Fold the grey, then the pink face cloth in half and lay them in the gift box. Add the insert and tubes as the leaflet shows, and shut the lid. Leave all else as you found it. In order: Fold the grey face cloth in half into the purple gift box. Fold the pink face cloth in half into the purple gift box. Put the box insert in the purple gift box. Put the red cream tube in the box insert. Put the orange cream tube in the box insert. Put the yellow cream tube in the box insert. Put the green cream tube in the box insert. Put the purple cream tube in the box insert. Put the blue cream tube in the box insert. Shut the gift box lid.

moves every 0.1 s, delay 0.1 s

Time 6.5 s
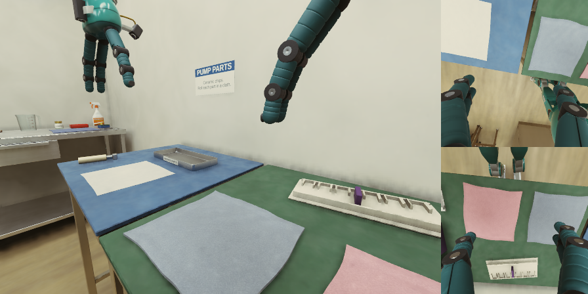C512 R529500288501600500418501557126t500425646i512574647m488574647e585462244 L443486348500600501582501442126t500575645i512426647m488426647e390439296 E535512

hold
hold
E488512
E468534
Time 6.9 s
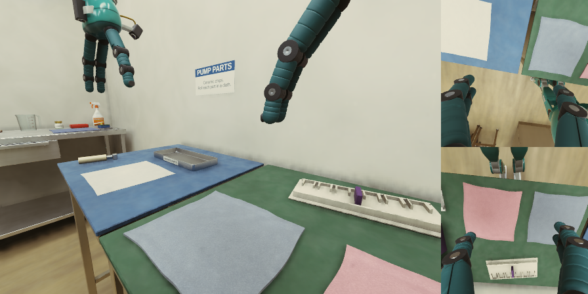C512 R529500288501600500418501557126t500425646i512574647m488574647e585462245 L442486348500600501582501443126t500575645i512426647m488426647e389439295 E535512

E451552
E451553
E466536
hold
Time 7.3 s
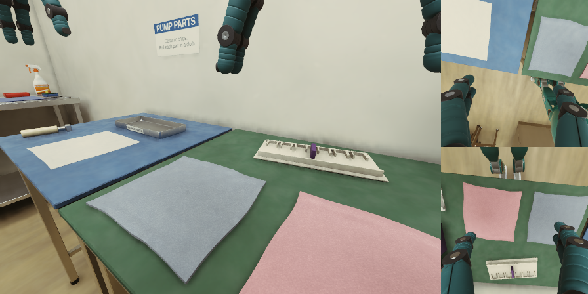C524 R517496292501600500408501540126t500425646i512574647m488574647e580458260 L421481335500600501591501460126t500575645i512426647m488426647e379434273 E524524

hold
hold
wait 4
L499500500
L498501500500501500500
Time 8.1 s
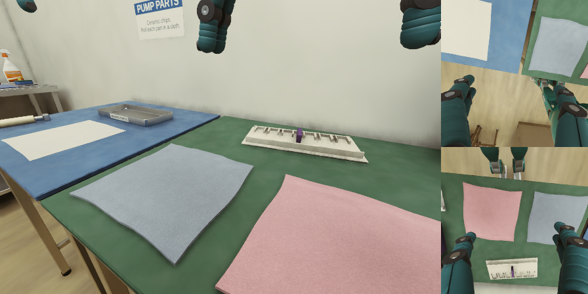C525 R515495293501600500408501538126t500425646i512574647m488574647e580457262 L418481333500600501592501462126t500575645i512426647m488426647e378434270 E523525

L496501500500503500500
L494502500501504500500
L492503500501505499500e495504496
L490504500501507499500e494504495
